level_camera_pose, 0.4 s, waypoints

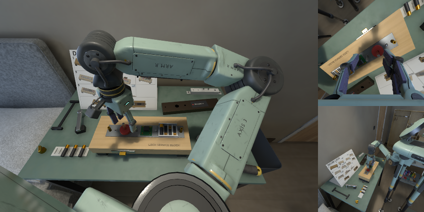R -119 365 251, 1 100 -1, -82 1 58, 64. Base. Head 22 48. Camera 534, 0 74 67, 100 0 0
R470591313501600499418501558064 B500500500 E500500

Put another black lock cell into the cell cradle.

R443594309500600499402500482064 E499500
